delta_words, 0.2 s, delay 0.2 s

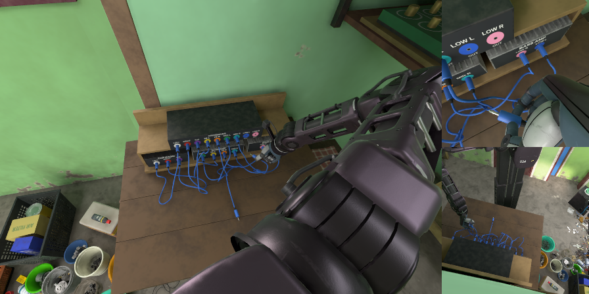R 129 616 390, -67 72 -19, 50 63 59, 2, tips 15 28 90, 16 48 92, 6 37 53, -9 36 47, -18 35 42. Base. Head -41 54. Camera 745, 0 81 59, 100 0 0

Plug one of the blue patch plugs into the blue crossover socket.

R left 16 up 7 away 25 tipnear 3 cw 29 tipleft 3 close 2t501506497i501494497m500500500r500500500l500500500 B500500500 E500500
